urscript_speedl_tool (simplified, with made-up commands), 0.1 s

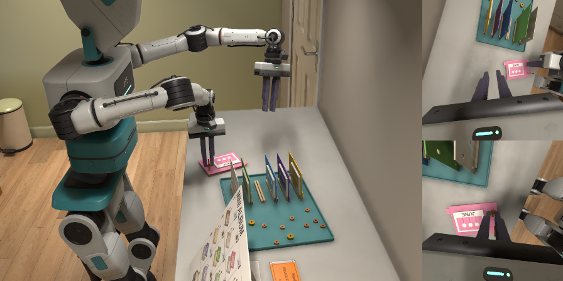R -61 899 1451, 0 100 -1, -99 0 -15, 14. L 172 743 1560, -12 94 -31, -88 -25 -41, 22. Base. Camera 1761, -3 49 87, 100 6 0

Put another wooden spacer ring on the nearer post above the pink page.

right: speedl(in_tool([0.000, -0.001, 0.047, 0.00, 0.00, 0.00]), a=5)
right: rq_move(255)
left: speedl(in_tool([0.000, 0.000, 0.000, 0.00, 0.00, 0.00]), a=5)
left: rq_move(211)
set_base([0.000, 0.000, 0.00])
